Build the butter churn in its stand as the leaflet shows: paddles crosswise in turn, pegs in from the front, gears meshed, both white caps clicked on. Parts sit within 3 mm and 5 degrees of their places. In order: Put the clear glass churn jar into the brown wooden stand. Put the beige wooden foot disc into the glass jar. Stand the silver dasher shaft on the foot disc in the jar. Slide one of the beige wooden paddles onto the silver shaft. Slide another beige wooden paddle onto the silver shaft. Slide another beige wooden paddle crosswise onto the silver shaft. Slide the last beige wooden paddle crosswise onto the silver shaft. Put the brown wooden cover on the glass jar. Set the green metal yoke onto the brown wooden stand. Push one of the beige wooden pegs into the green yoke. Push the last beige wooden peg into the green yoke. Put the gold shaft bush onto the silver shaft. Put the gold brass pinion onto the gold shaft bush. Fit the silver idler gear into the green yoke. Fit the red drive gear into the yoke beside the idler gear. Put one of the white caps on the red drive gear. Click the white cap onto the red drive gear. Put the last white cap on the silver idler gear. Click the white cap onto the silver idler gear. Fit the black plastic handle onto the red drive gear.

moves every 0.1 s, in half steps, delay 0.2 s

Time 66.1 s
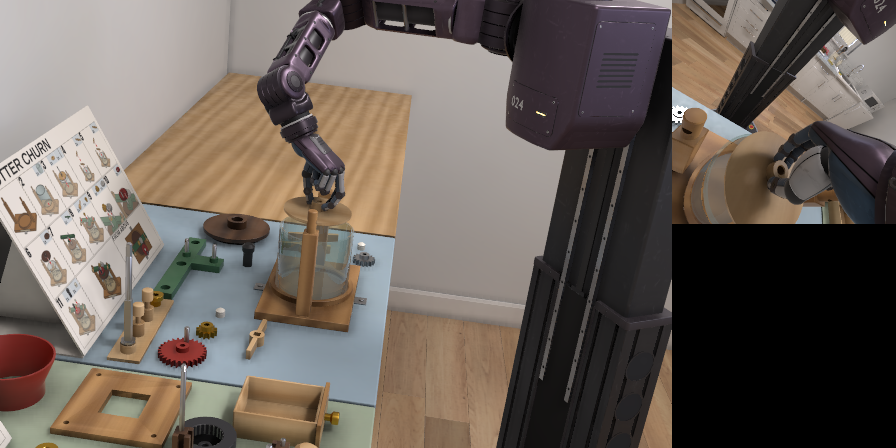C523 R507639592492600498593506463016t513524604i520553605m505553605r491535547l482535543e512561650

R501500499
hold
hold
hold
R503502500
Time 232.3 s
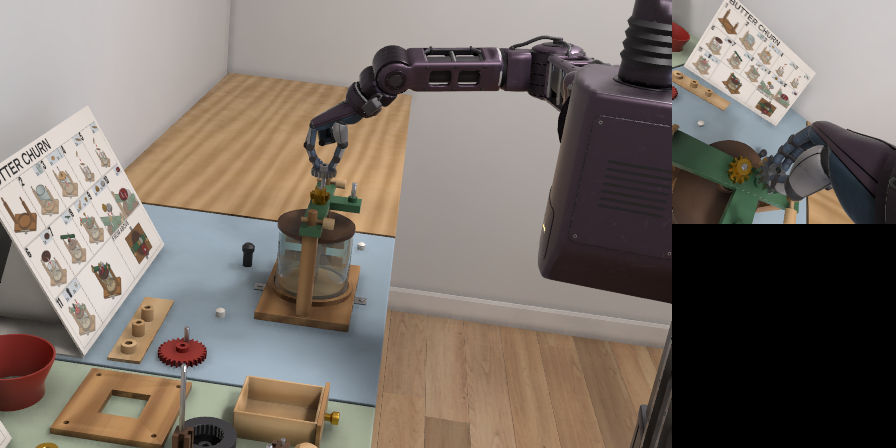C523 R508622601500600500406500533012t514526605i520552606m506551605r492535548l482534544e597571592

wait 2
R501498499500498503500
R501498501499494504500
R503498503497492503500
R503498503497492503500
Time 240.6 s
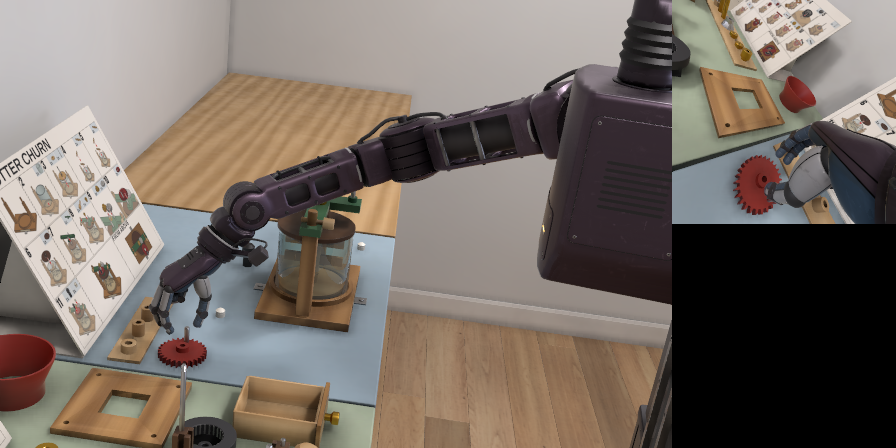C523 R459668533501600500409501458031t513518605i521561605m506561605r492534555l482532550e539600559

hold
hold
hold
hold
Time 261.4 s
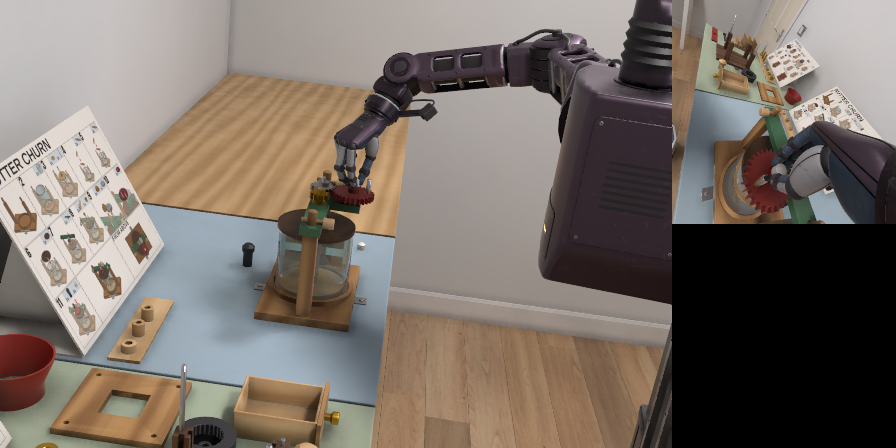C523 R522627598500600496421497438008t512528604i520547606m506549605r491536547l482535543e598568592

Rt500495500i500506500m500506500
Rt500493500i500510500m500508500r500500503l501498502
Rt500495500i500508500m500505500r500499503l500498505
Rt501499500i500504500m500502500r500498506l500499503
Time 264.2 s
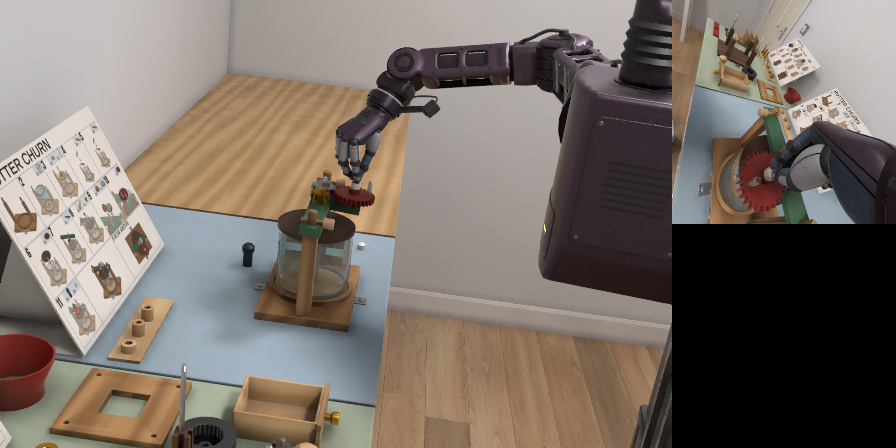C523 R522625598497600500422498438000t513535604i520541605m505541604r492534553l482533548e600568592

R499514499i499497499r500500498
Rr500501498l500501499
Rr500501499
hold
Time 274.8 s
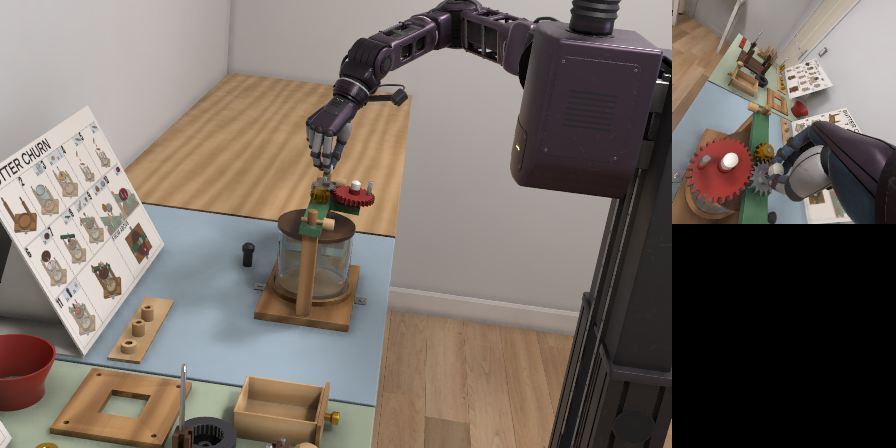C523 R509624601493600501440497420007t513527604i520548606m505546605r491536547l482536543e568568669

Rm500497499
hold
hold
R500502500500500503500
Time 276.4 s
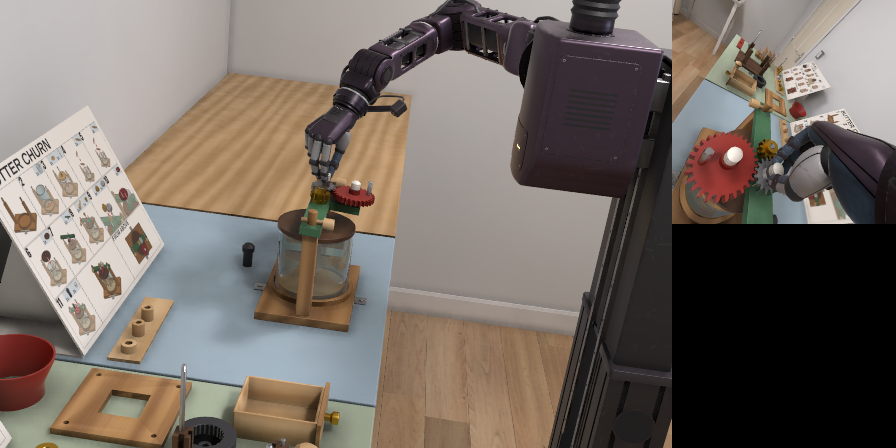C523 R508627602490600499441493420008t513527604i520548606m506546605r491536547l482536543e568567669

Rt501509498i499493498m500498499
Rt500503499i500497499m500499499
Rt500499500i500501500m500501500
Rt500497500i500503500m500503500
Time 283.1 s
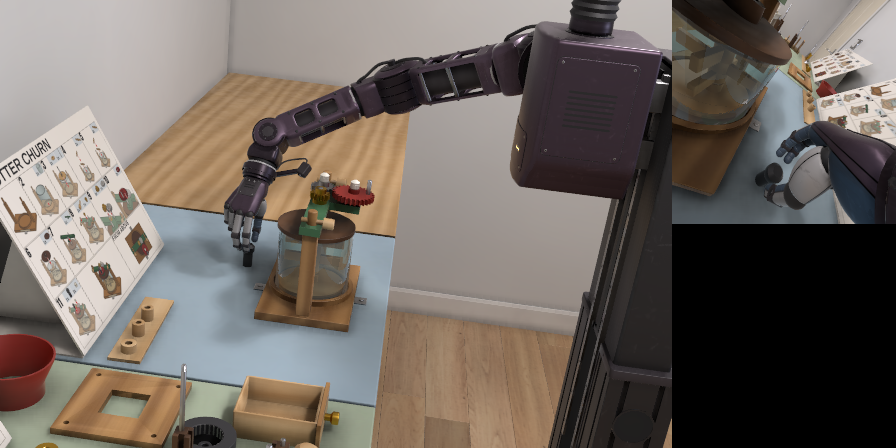C523 R477670618501600500463500407029t513518604i520559606m505560605r492534555l482532550e541596643

Rt500504500i500494500m500495500
R501500499t500504500i500494500m500495500
Rt500501500m500495500
Ri499498499m500499500
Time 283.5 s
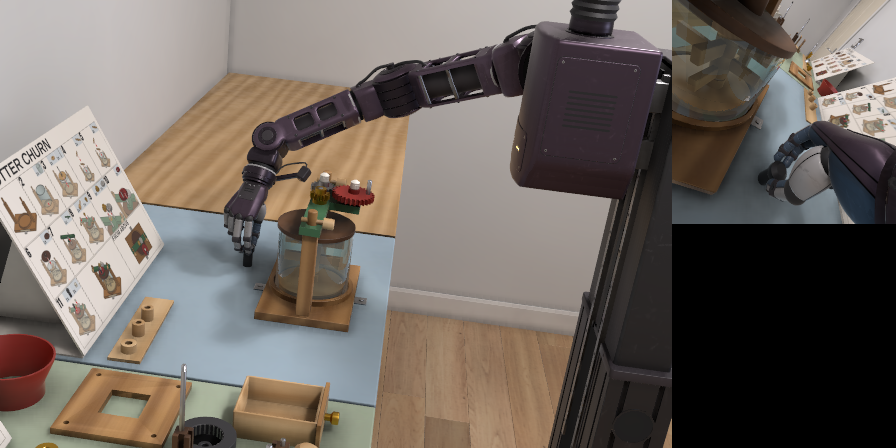C523 R477672618500600500463500407020t513522605i520554606m505555605r492534555l482532550e541597643

Rt500507499i499496499m500498499r500500499l500500499
Rt501514497i499494498m500496498r500500497l500500498
Rt502517495i499492497m500494497l501500498
R501496499l501501498
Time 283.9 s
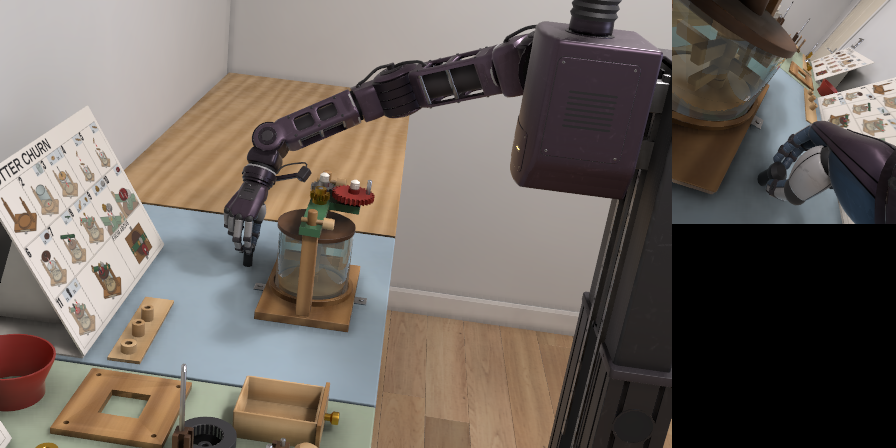C523 R477672618500600500463500407018t513522605i520553606m505553605r492534554l482532549e541597643

R503488497t502516495i498490497m499493497r500500498l501501498
R506474494500498500500r500500498
R513454490501492501500r500500498l500500498e508464528
R521436488501488501500e512450538
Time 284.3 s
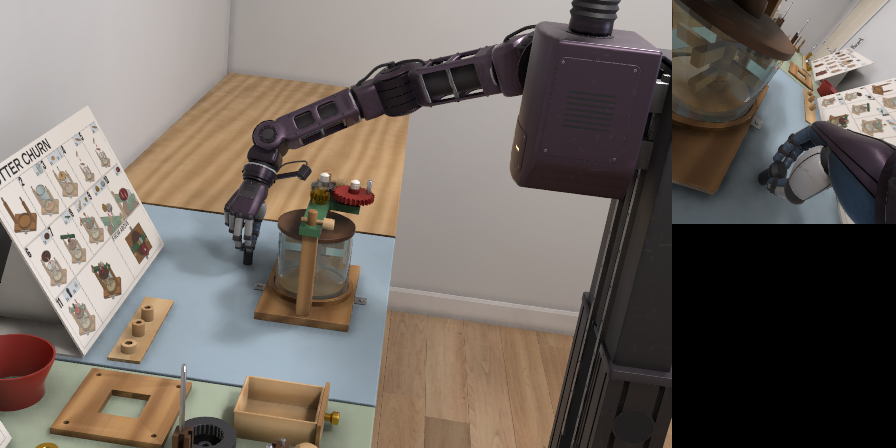C523 R477669618500600500464500407017t513523604i520553606m505553605r492534552l483533547e542595644

R533418482500482500500r500500498l500500498e519444543
R541408476500478500500e525444543
R546404475500476500500e522444537
R546404475500474500500t501515496r500501498l500501499
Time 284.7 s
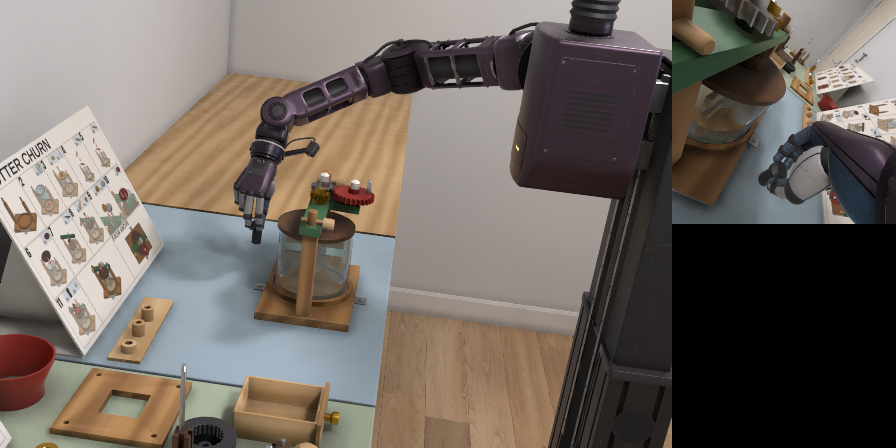C523 R483653614499600501475501403017t513523604i520552606m505553605r492534550l482533545e545584653

R546402478500474500500
R544400479500476500500
R545400481500476500500
R545402481500476500500e520454517
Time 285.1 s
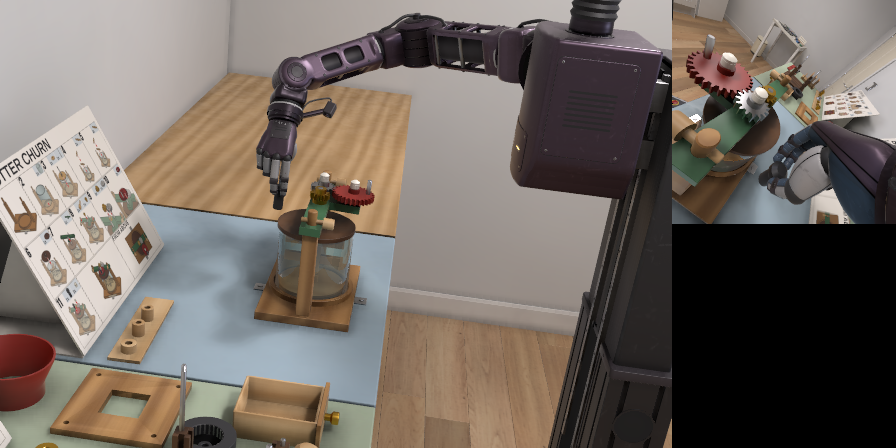C523 R492633610498600501492501400017t512523604i520552606m505553605r492535548l482534544e550574659

R550408479500476500500r499501499l500501499e518456513
R554416478500476500500e521462513
R567434477500476500500
R581454474500478500500
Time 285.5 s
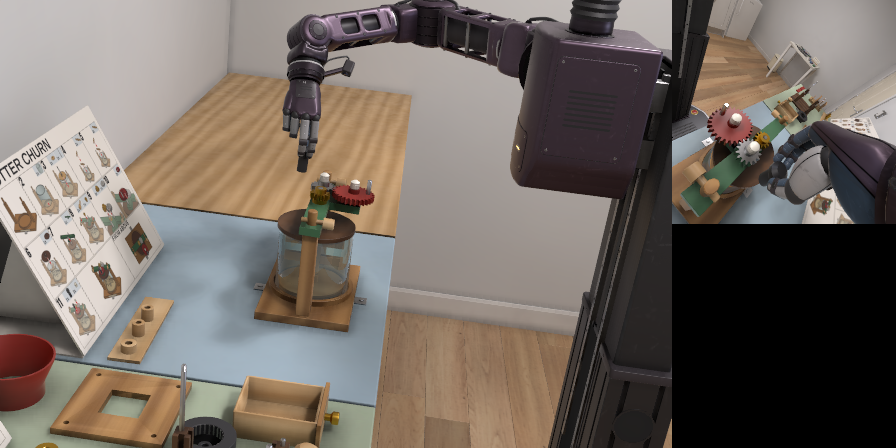C523 R502614606496600501509502400017t512523604i520552606m505553605r491535547l482535543e555565662

R591480470500478500500
R591502467500480500500
R580522470500482500500
R560530475500486500500
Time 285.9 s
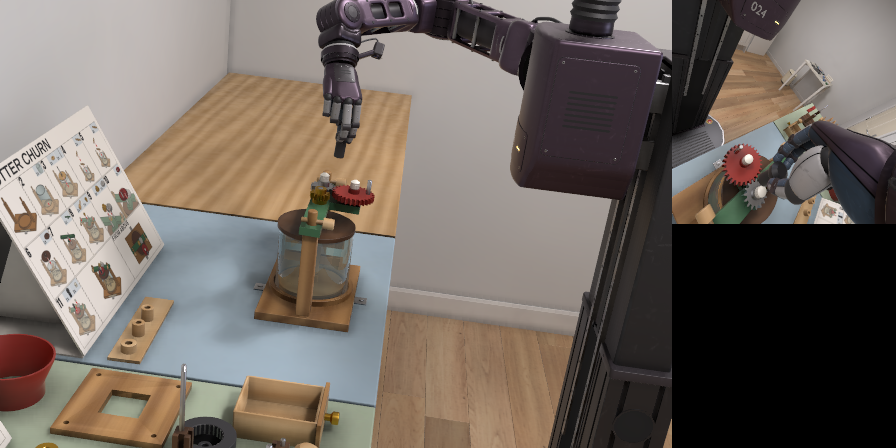C523 R520609601495600501524502403017t512523604i520552606m505553605r491536547l482535543e562564666

R537528483
R518518490499496499500
R509510494
hold
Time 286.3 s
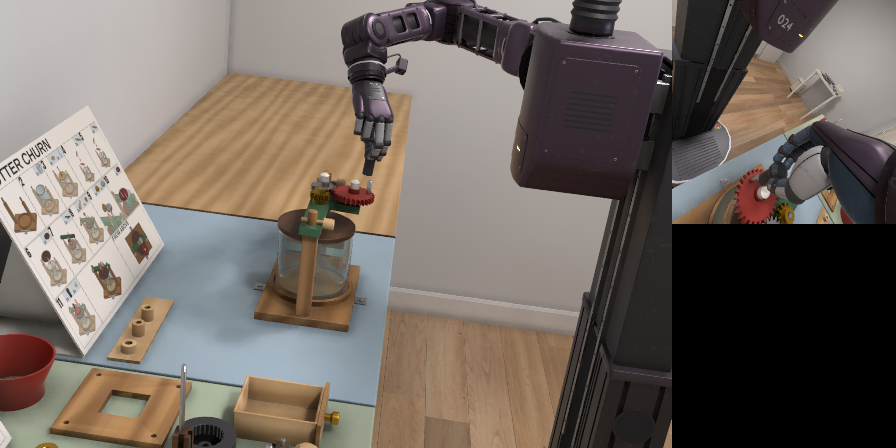C523 R528615598495600501531502405017t512523604i520552606m505553605r491536547l482535543e564566667

hold
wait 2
R500500497503500497500
R499500499506500492500
R499504499506500492500
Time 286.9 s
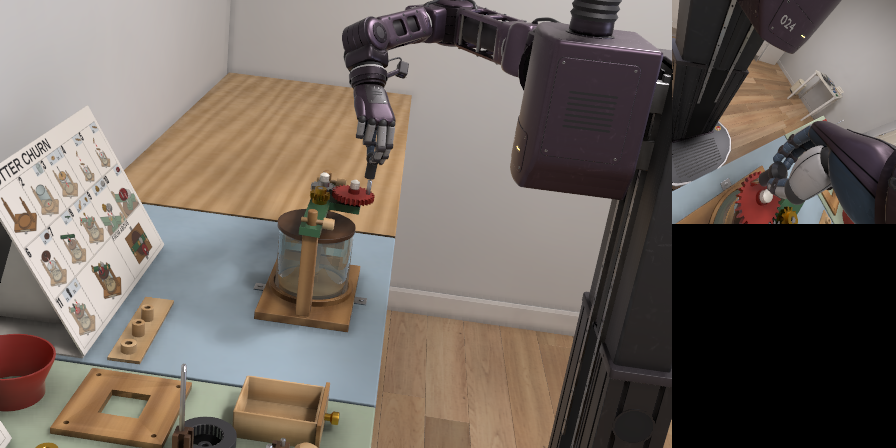C523 R529615598496600501531502405017t512523604i520552606m505553605r491536547l482535543e564566667

R500508497e493494496
R501510499
R501510499
R501512499
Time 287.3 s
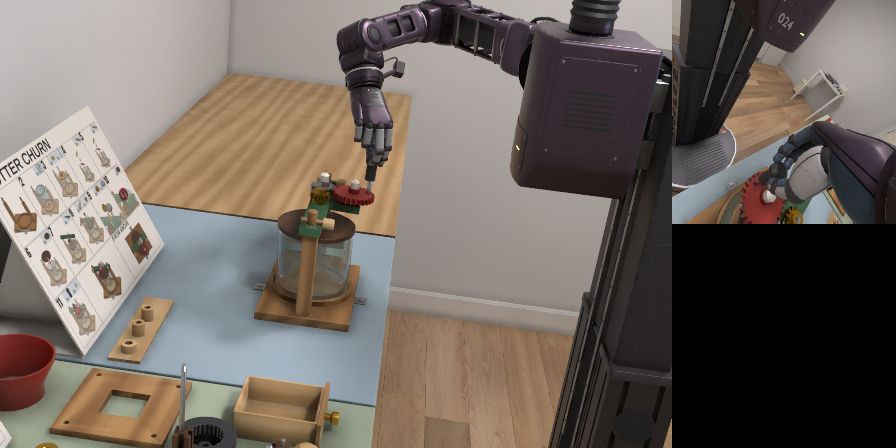C523 R528617598499600503531503405017t512523604i520552606m505553605r491536547l482535543e562566666

R500510497
R500510497
R500512497t502516495m501494498r500501500
R501512499
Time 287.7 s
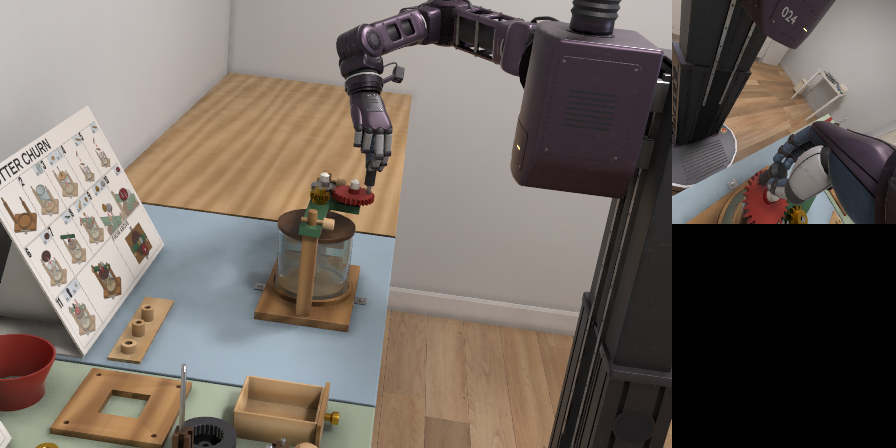C523 R528619598500600503531503405017t512523604i520552606m505553605r491535547l482535543e562567666

R501510499
R500510497
R500510497
R500508497
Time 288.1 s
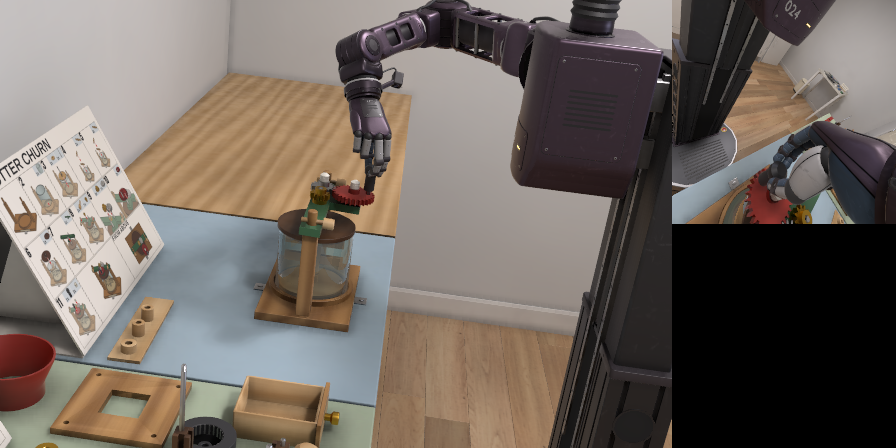C523 R528622598499600503531503405017t512523604i520552606m506553605r491536547l482535543e561568666

hold
hold
hold
Rt501508498i499495499m500497499
Rt501500500i500499500m500499500
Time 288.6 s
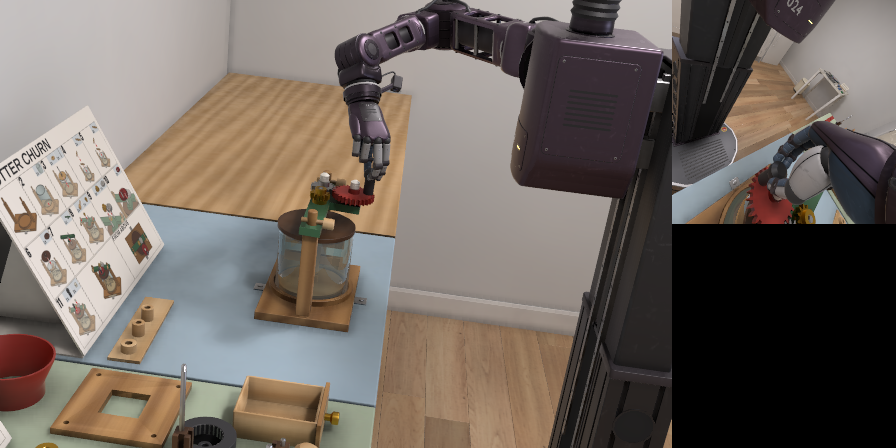C523 R528623598499600503531503405017t512523604i520552606m506553605r491536547l482535543e561568666

Rt500498500i500502500m500502500
R501500499t500496500i500504500m500504500
Rt500494500i500510500m500508500r500500501l500500501
Ri500509499r500500503l501497503
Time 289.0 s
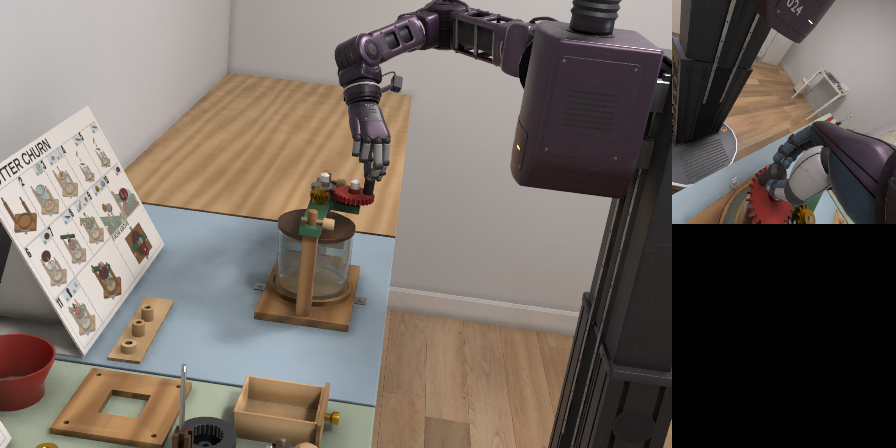C523 R528623598499600503531503405022t512520604i520554606m506555605r491536547l482535543e561568666

Rt500498500i500505499r500499503l500499503
Rr500498506l500498505
R500494497
R500484497t500501500r500500503l501499503
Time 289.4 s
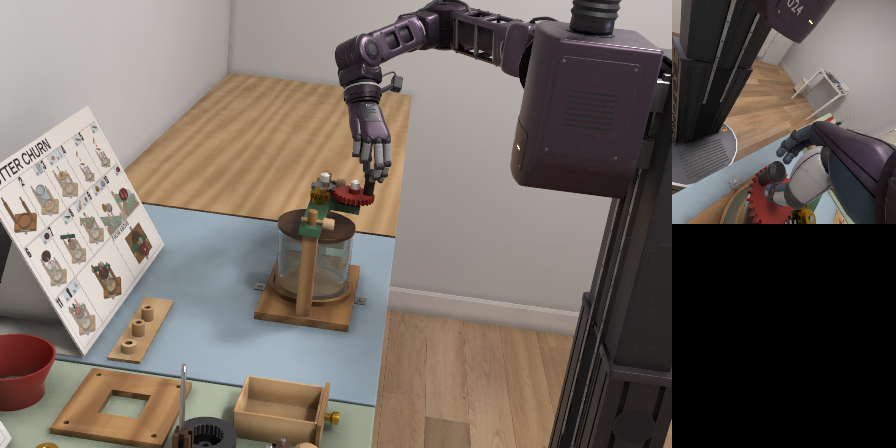C523 R528623598499600503531503405033t512516604i520562605m506562605r491535551l482533546e561568666

R492474491500504500500r500500502
R476468484500510500500m499500500l501500501
R452472474500518500500
R431484464497528500500
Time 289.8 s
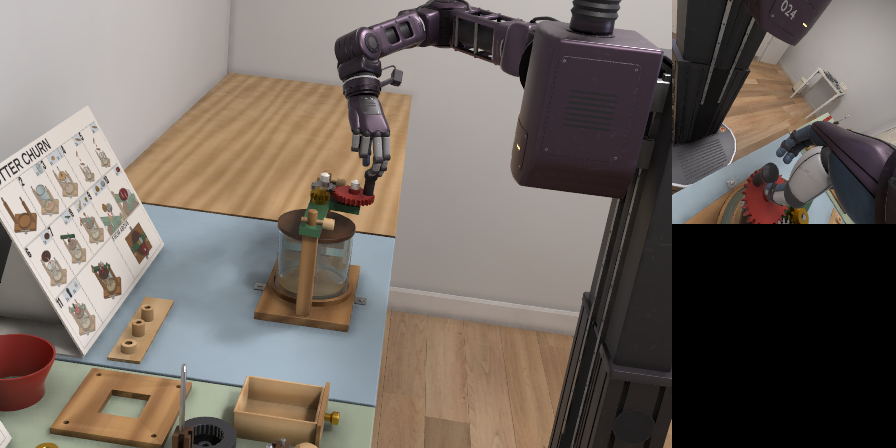C523 R526618597500600503528503404032t512517604i520562605m506562605r492534555l482532549e560567666

R416502459497534500500
R409520461497536500500
R416542468499534501500t500505500i500496500m500495500e454508467
R431562475499530501500e461514468
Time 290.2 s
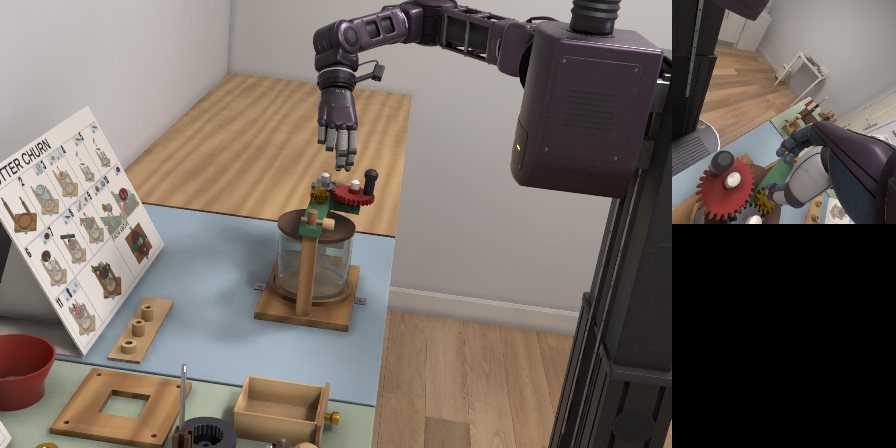C523 R510618589501600502506501400032t512517604i520562605m505562605r492534555l482532550e550567659

R452570482499522501500t500505500i500496500m500495500
R472568488500514503500t500504500i500496500m500495500
R486556494500508503500t500504500i500496500m500495500
R497538497t500504500i500496500m500495500
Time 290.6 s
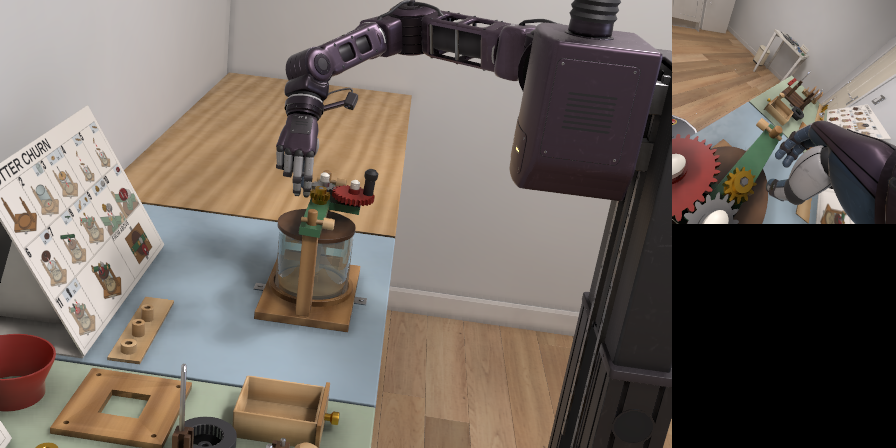C523 R498631585501600501490501401021t513523605i520557605m505556605r492534555l482532550e543572653

R503520497t500504500i500496500m500494500
R503508497t500504500i500496500m500495500
Rt500504500i500495500m500494500
Rt500505500i500495500m500494500
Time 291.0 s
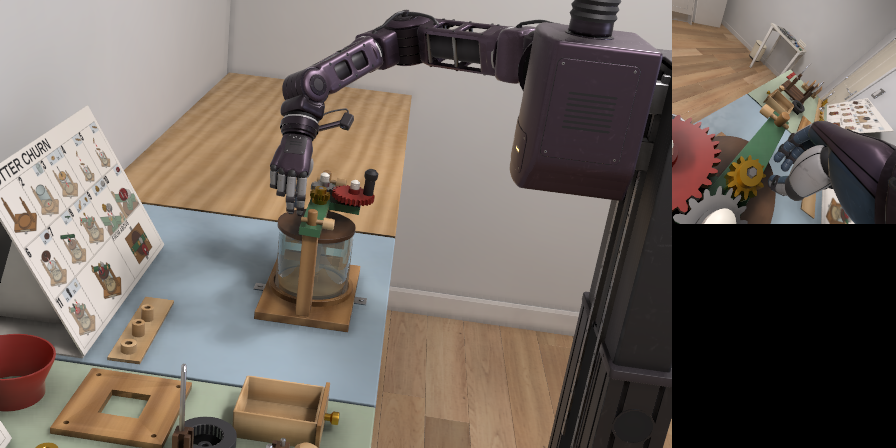C523 R498637585501600500488500401011t513527605i520552605m505549606r492534555l482532550e543575653

Rt500505500i500495500m500494500
Rt500505500i500495500
Rt500505500i500495500
Rt500503500m500499499
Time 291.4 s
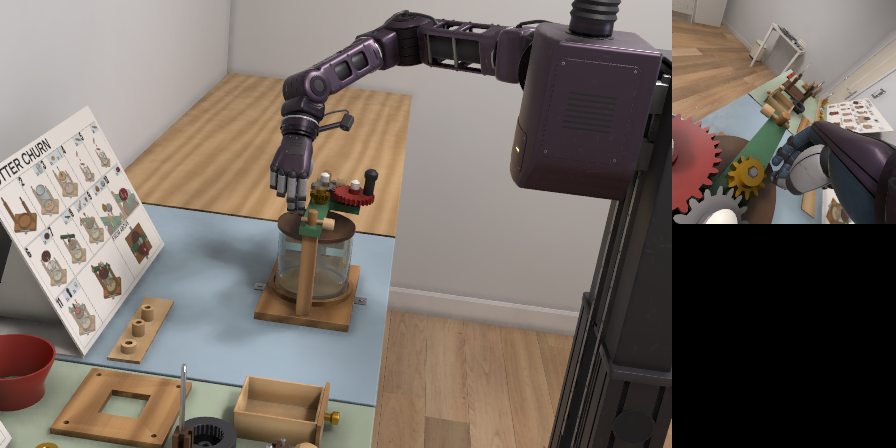C523 R498637585501600500488501401000t513533605i520547605m505542606r492534555l482532550e543575653

Rt501508497i499496498m500496497
Rt502518492i497492496m499491495r500500498l500501498
Rt502520491i497491496m499490495l501500498
Rt501509497i499496499m500495498r500500498l501500498
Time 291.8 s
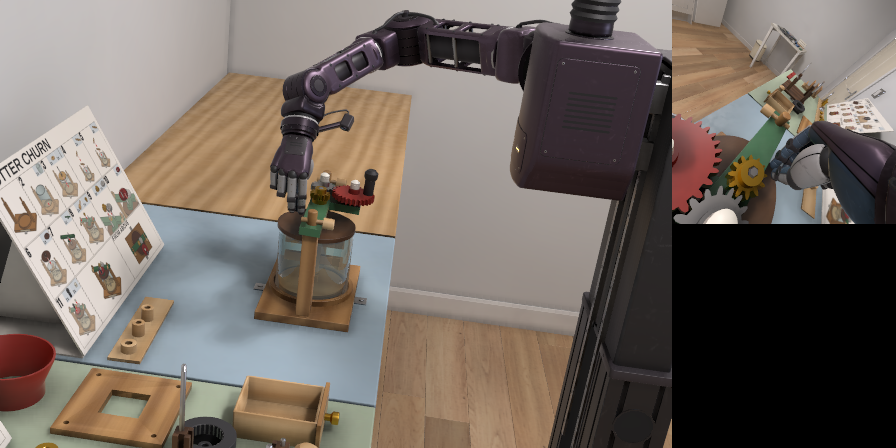C523 R498637585501600500488501401000t513537604i520543605m504541605r492534555l482533549e543575653

Rt500501500i500499500m501501500r500500498l501500498
Rt499500499m500501500r500500498l500500498
R506498497r500500498
R509498497r500501498l500501499
R509500497
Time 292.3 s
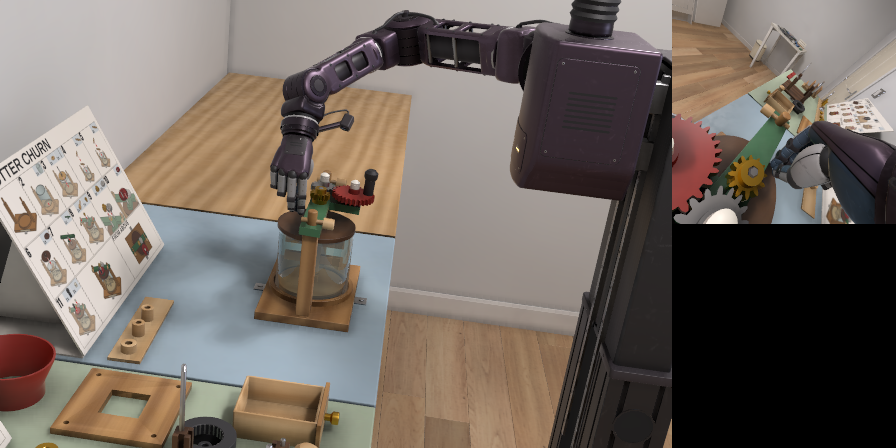C523 R498637585501600500488501401000t513538604i520544605m505540604r492534552l483533546e543575653

R509500497l500501500
R509500497
R511500497t500501499r500500501
R513500496
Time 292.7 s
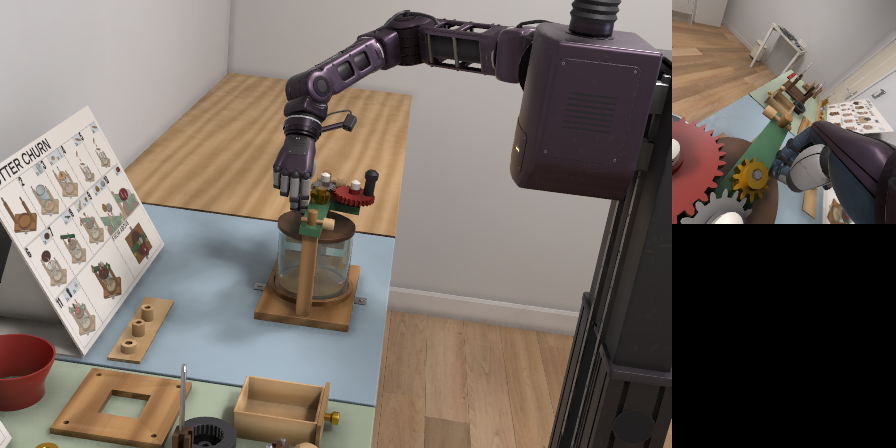C523 R499637585500600500488501401000t513537603i520544605m505540604r492535550l482534546e544574654

R504498499
hold
Rm500501501
hold
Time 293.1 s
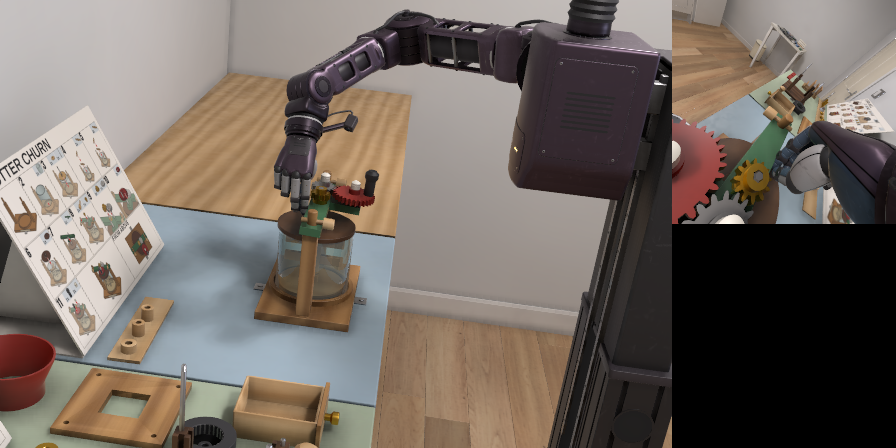C523 R499637585501600500488501401000t514536603i520544605m505540604r492535551l482534546e544574654

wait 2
R506502497
R506504497
R507504496
R509506497
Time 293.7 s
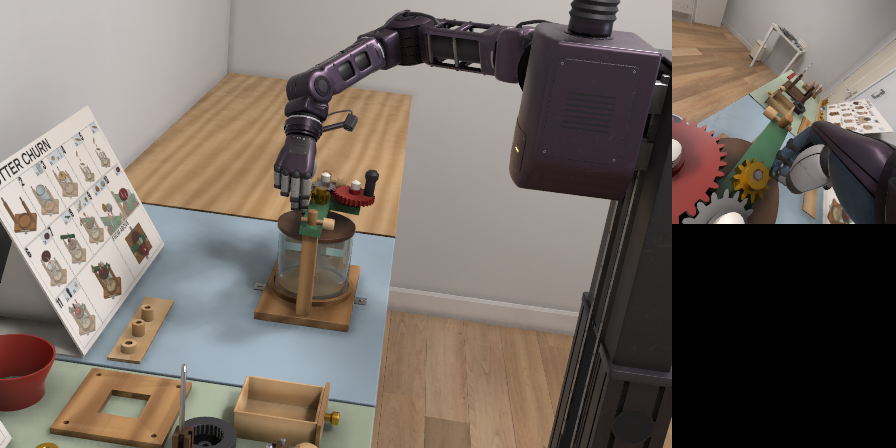C523 R499637585500600500488500401000t514536603i520544605m505540605r492535551l482534546e544575654

R507506499
R506506497
R500504497
R493502499
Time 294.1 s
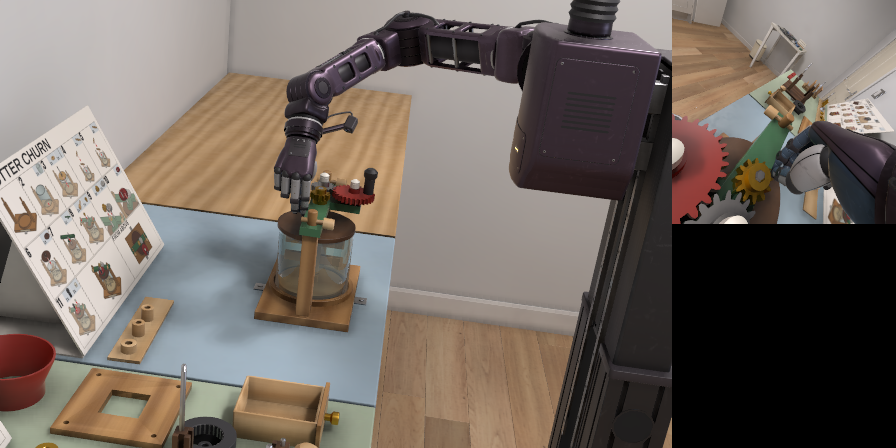C523 R499638585500600500488500401000t513536603i519543605m505540605r492535551l482534546e544575654

Rm500500499
hold
R499498499
Rm500500501
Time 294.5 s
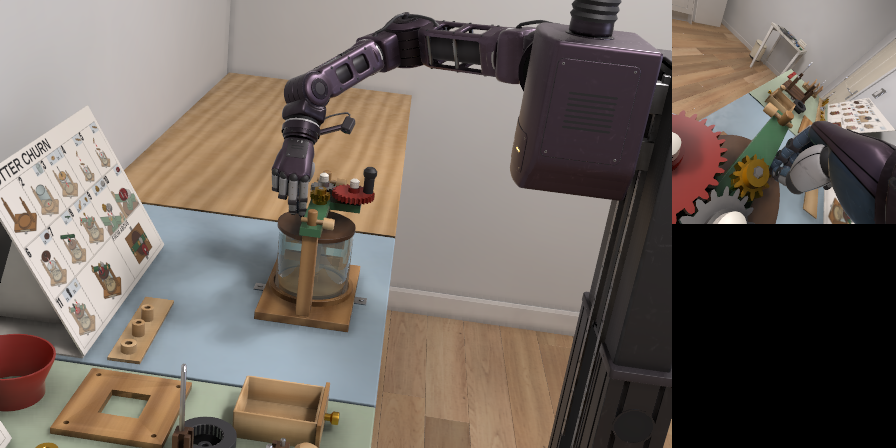C523 R498638585501600500488501401000t514536603i520544605m505540604r492535551l482534546e543576653

hold
R503494497
R500486497t499502500
R499470499
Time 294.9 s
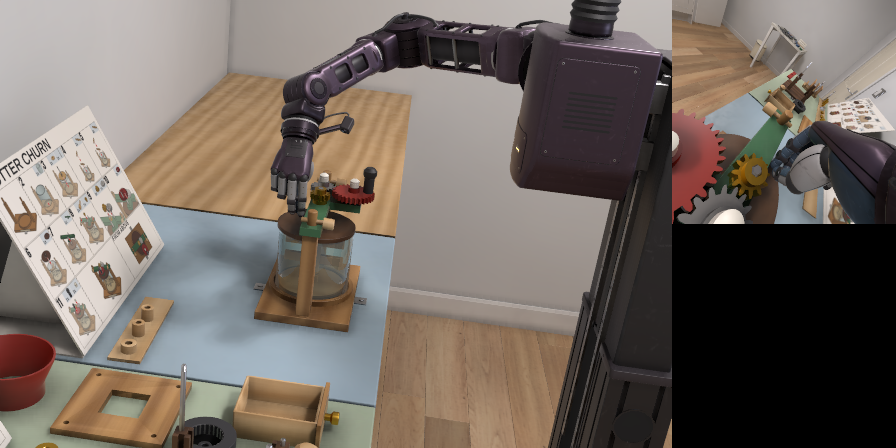C523 R498638586501600500488501401000t514536603i520544605m505540605r492535551l482534546e543575653

R496452499
R497434497t499501500i500499500m500501500l500500501
R499422499t499494500i500504500m500507500r500500501e503460506
R499412499t499488501i500509500m500513501r500498503l500500501e506456506
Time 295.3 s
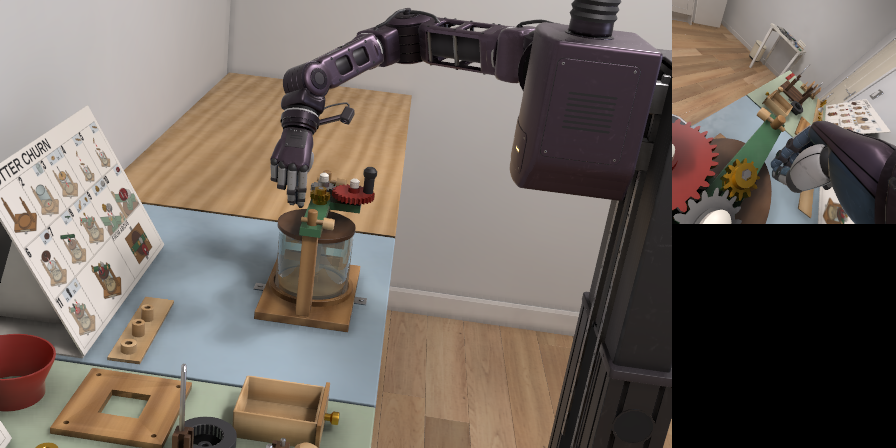C523 R497631586500600500488501401000t513537603i520544605m505540605r492535551l482534546e543571654

R500406497t499486501i501511500m501515501r500499504l500500501e507452504
R503408497i500508500r500499503l500500501
R503412497i500504500l500500501
R500428497t500499500m500501500l500500501
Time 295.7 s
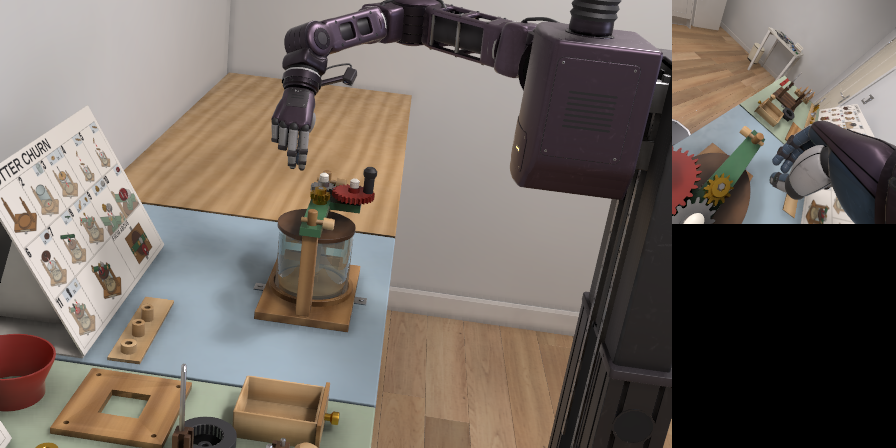C523 R497612586500600500488500401015t512525604i520553605m505553606r492534554l482534547e544562654

R500450497l501499502
R500470497
hold
Rl500500501
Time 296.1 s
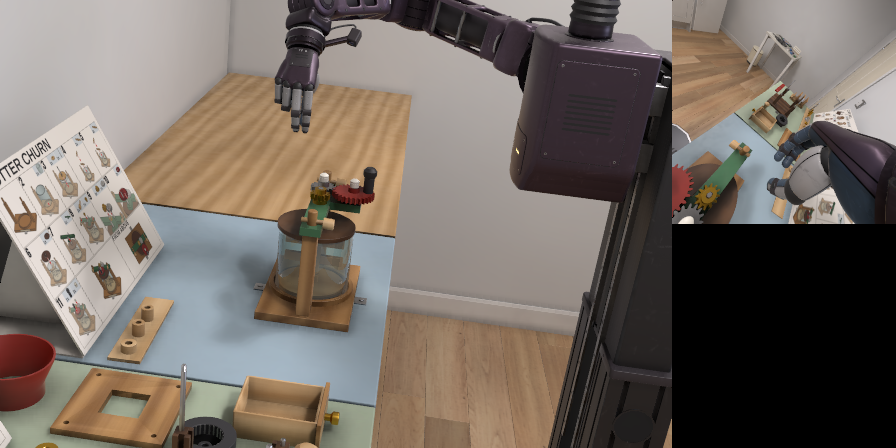C523 R497599586500600500488501401020t512523604i520555605m505556606r492534555l482533549e545557654

hold
R503500497
hold
hold
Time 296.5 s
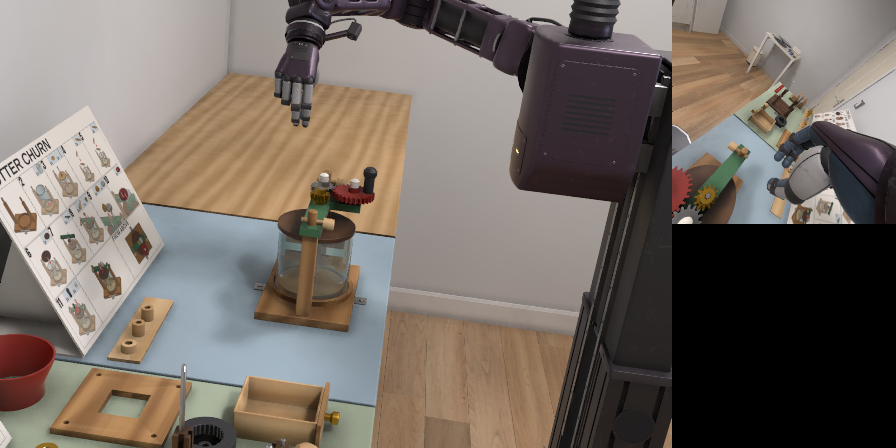C523 R497598586501600500488501401020t512523604i520555605m505556606r492534555l482533550e545557654

hold
hold
hold
hold
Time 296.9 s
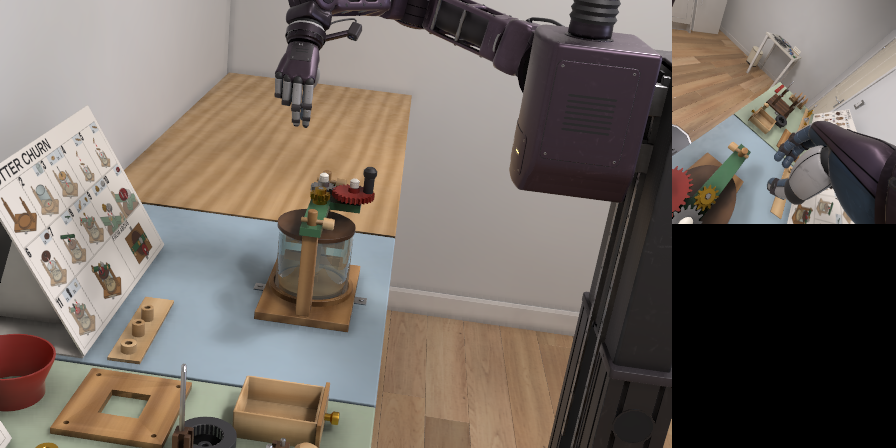C523 R497598586501600500488501401020t512523604i520555605m505556606r492534555l482533550e545557654

hold
hold
hold
hold
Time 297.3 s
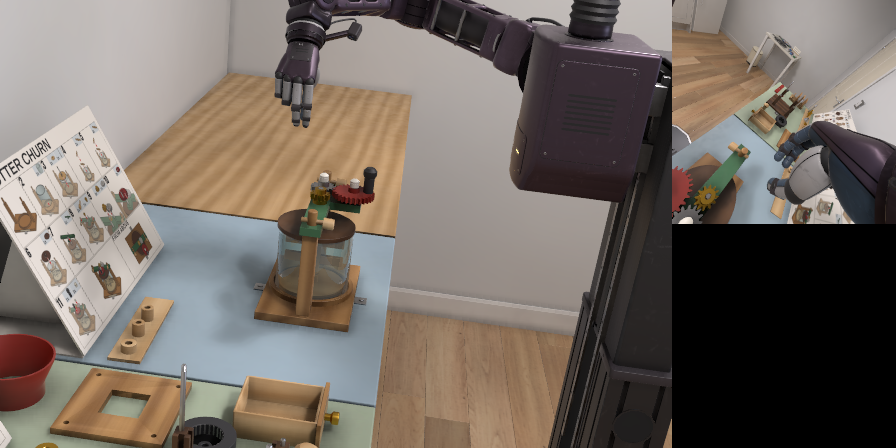C523 R497598586501600500488501401020t512523604i520555605m505556606r492534555l482533550e545557654

done
